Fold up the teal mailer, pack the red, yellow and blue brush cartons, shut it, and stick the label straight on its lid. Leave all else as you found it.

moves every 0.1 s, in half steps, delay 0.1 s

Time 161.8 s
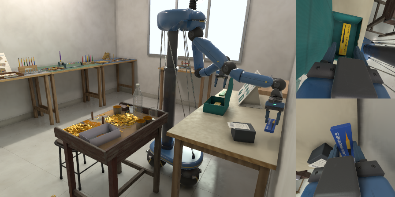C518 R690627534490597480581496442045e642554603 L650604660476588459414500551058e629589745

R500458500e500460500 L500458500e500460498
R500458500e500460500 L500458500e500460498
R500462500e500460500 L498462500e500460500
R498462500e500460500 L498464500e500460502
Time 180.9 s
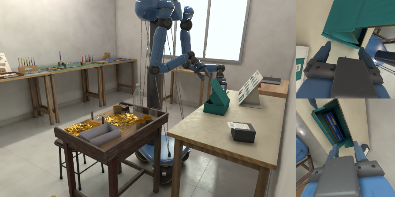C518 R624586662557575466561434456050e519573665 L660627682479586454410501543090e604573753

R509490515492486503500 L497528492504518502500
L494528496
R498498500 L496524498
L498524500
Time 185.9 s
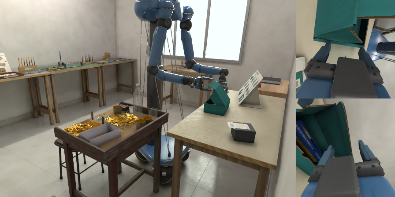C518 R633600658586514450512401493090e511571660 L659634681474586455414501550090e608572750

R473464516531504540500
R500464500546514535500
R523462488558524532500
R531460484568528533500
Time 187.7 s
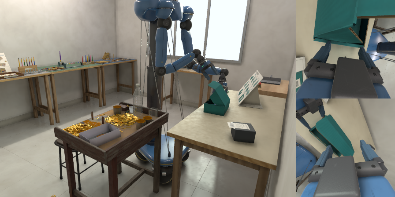C518 R635585658557575468539440430090e530574669 L659634681474585455414501551090e608572750

R519524487500500498500
R513522493498500496500
R492538505493500489500
R475554514491500483500
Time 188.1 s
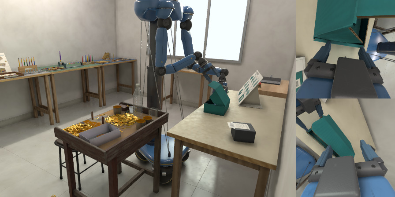C518 R638590656559573466537438430090e526574668 L659634681474585455414501551090e608572750

R481556511493498487500
R496548502496498494500
R508544495500500500500
R515544491502502506500
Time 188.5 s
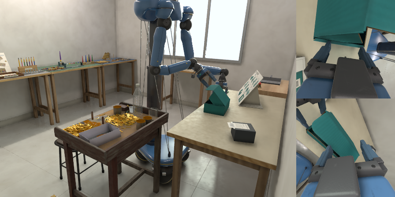C518 R634601658565567464532433433090e518573666 L659634681474586455414501551090e608572750

R521542489505500510500
R523536488507500513500
R519522489503500508500
hold
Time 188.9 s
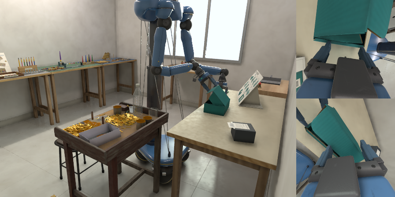C518 R637609656560573467537438431090e523574668 L659634681474586455414501551090e608572750

hold
hold
R508508495504502506468
R513516493507502513500
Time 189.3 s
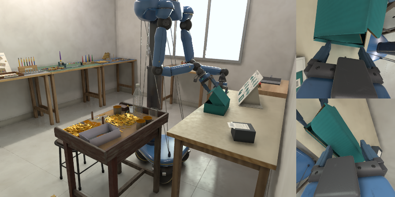C518 R637610656559574467538439430090e525574668 L659634681474585455414501551090e608572750

R515514493505502512500
R515508493
R513504493502500504500
R511506493
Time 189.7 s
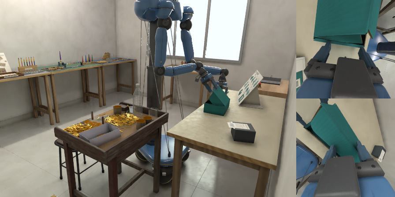C518 R639611655554579469541444428059e529574669 L659634681474585455414501551090e608572750

R504520496498500496500
R498538502493500489500
R494544502491502485500
R494542502491502483500
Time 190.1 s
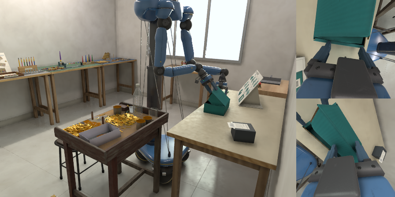C518 R638616656557575468539440430059e525574668 L659634681474585455414501551090e608572750

R498538502493500487500
R500532502495500492500
R500528502497500492500
R498530502497500492500
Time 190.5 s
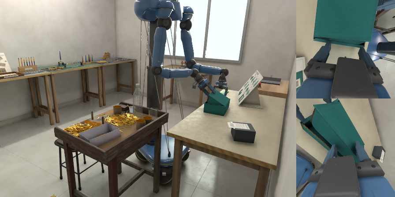C518 R637623656563568464533434433059e521573667 L659634681474586455414501551090e608572750

R500522502
hold
R506504498500500500497
R506504498500500500496
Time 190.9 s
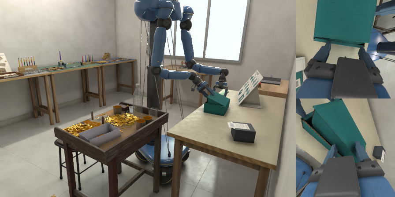C518 R636626657566566463531431434059e520573667 L659634681474586455414501551090e608572750

R506504498500500500509
R506504498502502500490
hold
R506502498500500500500
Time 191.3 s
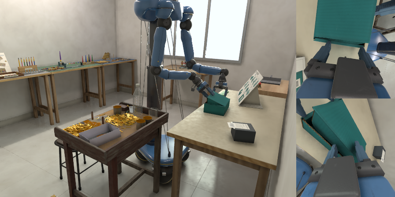C518 R636626657565566463531432434058e520573667 L659634681474586455414501551090e608572750

hold
R506502496500500498509
hold
hold
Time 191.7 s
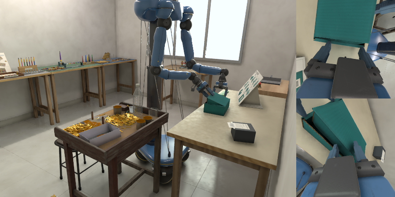C518 R636626657566565463531431434049e520573667 L659634681474586455414501551090e608572750

hold
hold
hold
R496510502511502519510
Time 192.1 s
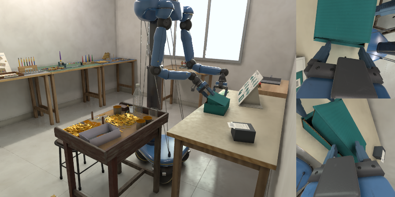C518 R636626657566565463531432434058e520573667 L659634681474586455414501551090e608572750

R485516507522502538500
R487520509525500544500
R489524507525500544500
R494524506520500537500
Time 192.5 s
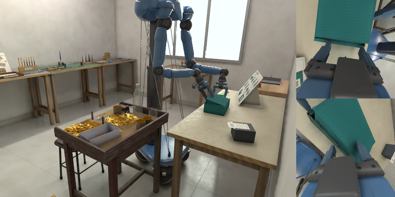C518 R632629659543587476548455424068e528574669 L659634681474585455414501551090e608572750

R496526504516500529500
R500528502511500517500
R500528500505500508500
R502518498
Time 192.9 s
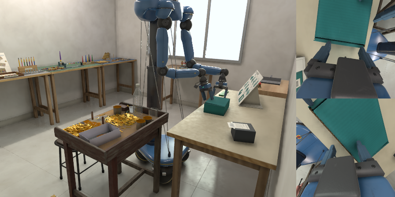C518 R631635660530594483553469421068e534574669 L659634681474585455414501551090e608572750

hold
hold
R491464479494494496500 L509476509509500487500
R481428457489488489470 L517432513510500473460
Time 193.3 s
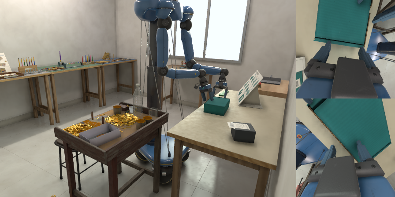C518 R630633658531593482555467423068e532575669 L660632682477587457414503551090e607573751

R481428431489486485500 L518400497508500468460
R482446409487486485500 L513394485508500468460
R487458397485486485500 L512396473506502468500
R491464393487486487500 L512400467506502468500
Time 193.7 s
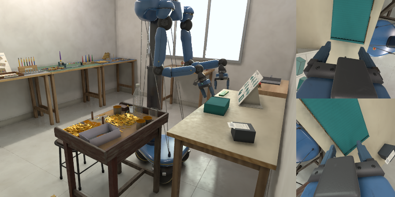C518 R627620640543587478558454433068e524574672 L663610679499592462417521552078e604573751

R493468391487486487500 L512400465506502470460
R495468391485486485500 L513400463504502470460
R493468391485486485500 L513400463504502470470
R491466393487486487500 L510406467506502472500
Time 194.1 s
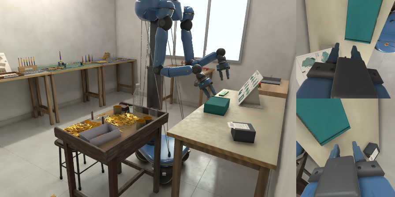C518 R625612616555580475560442445038e527574675 L666588671520591465425537554026e607572744

R489466393487486487500 L505442480503500482500
R491468393485486487500
R493468393485486487500 L500502500
R493468393487486487500
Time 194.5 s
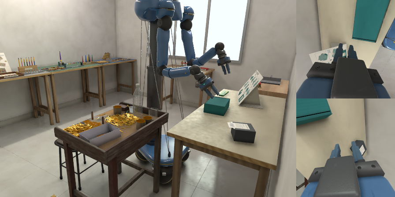C518 R623605592566571475559431458038e535574669 L667580669528590466428543555020e608571740

R491468393487486487500
R491466393487486487500
R491466393487488487500
R491468395487488487500
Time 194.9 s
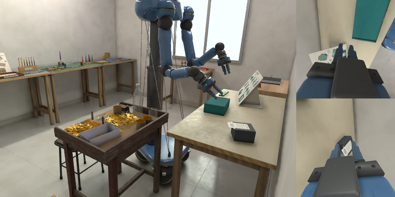C518 R621598568575561476555422471038e542573654 L667580669528590466428542555020e608571741

R491468395487486487500
R491466395487486487500
R493466395487486487500
R493470401487486487500
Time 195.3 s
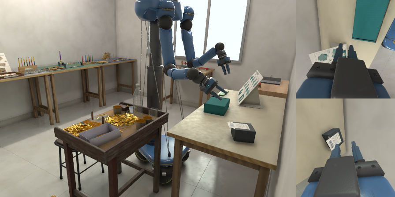C518 R619590545583551479549414485038e546566633 L667580669527590466428542555020e608571741

R494480439493492491500
R497494482
hold
hold
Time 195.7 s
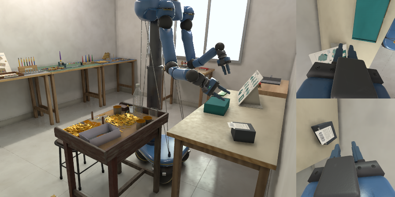C518 R618588537586547481546412489038e547562625 L667580669528590466428542555020e608571741

hold
R500500500
R498500500
R496498500
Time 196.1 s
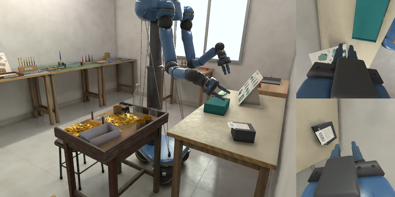C518 R619588537586547480546412489038e547563626 L667580669527590466428542555020e608571741

R496498502
hold
R500500502
hold
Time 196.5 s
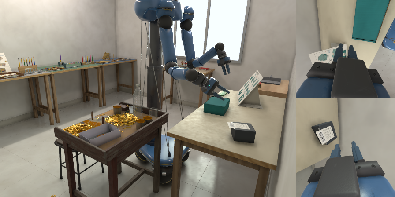C518 R618588537586547480546412489038e547563626 L667580669528590466428542555020e608571741

R500502500
R500508500e500508500 L500508500e500508500
R500520500e500520500 L500520500e500520500
R500530500e500534500 L500532500e500532500
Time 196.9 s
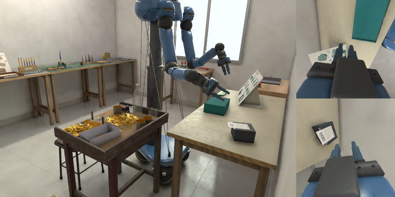C518 R618590537586547480546412489038e547565626 L667583669527590466428542555020e608573741

R500540500e500540500 L500540500e500540500
R500550500e500542500 L500550500e498544504
R500552500e500542502 L500552500e496544504
R500544500e500542502 L500544500e498542502
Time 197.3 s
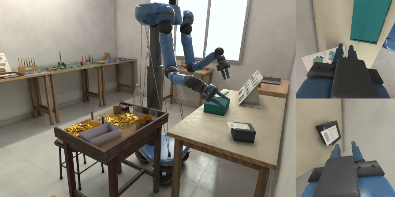C518 R618601537586547480546412489038e547574626 L667593669527590466428542555020e607582741

R500538500e500542500 L500538500e500540500
R500538502e500542500 L500538500e500540500
R500540502e500542500 L500540500e500540500
R500542500e500540500 L500540500e500540500
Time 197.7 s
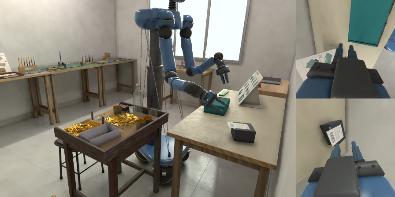C518 R618610537586547480546412489038e547583626 L667602669528590466428542555020e607591741

R500540500e500540500 L500540502e500540500
R500538500e500540500 L500538502e500540500
R498538500e500540500 L500536500e500540498
R498538500e500540500 L500536500e500540498
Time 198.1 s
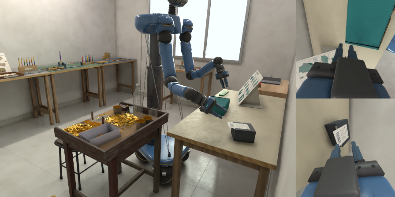C518 R618619537586547480546412489038e547592626 L667611669528590466428542555020e607600741

R500538500e500540500 L500540500e500540500
R500538500e500540500 L500538500e500540500
R500536500e500540500 L500536500e500540498
R500528500e500540500 L500528500e502538496
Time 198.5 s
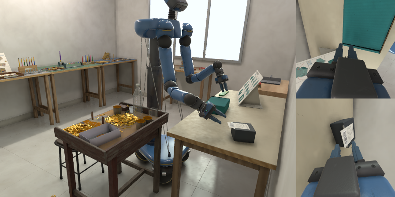C518 R618627537586547480546412489038e547601626 L667620669528590466428542555020e608609741

R500518500e500530500 L498518500e502528496
hold
L500502502
hold
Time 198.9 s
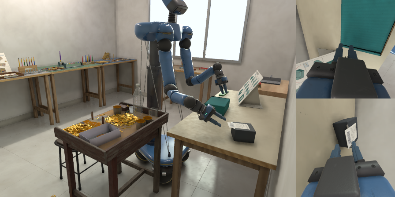C518 R618629537586547480546412489038e547604626 L667622669528590466428543555020e608612740

hold
hold
R532504496
R559506492
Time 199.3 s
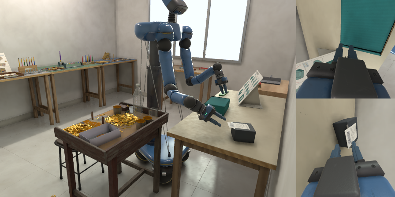C518 R621630537586547480546412489038e548604625 L667622669528590466428543555020e608612741

R551504491
R528504494
hold
hold
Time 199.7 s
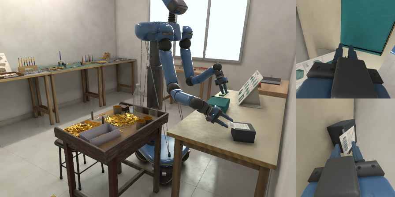C518 R629631535586547481546412489038e551601622 L667622669527590466428542555020e608612741

R498500500498500500462
R500500500
hold
hold
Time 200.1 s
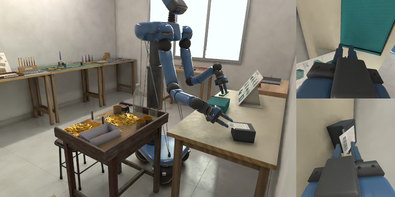C518 R628631535586547480546412490018e551602622 L667622669527590466428542555020e608612741

hold
hold
R496510502502500502500
hold
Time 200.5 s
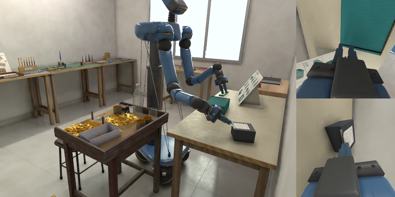C518 R629629535587545480544411490000e551601622 L667622669528590466428543555020e608612741

hold
hold
R496500502
R496488502
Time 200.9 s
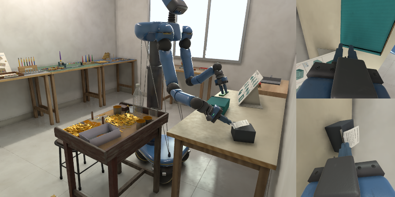C518 R629629535587546480545411490000e551602622 L667622669527590466428542555020e608612741

R496468500
R496450500
R492444503
R492442503
